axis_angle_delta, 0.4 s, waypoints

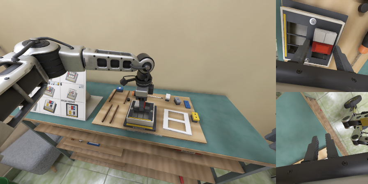R 305 -343 940, 0 0 -100, -94 35 0, 18. L 457 47 875, 0 0 -100, 100 -1 0, 56. Base. Camera 125 14 1207, 78 13 -61, 17 -99 0

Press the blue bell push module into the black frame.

right position: 0.0 0.0 0.1
left position: 0.0 0.0 0.6; rotation: 0.21 0.40 -0.89 0.3; gripper: 5.8
base: 0.0 0.0 0.0
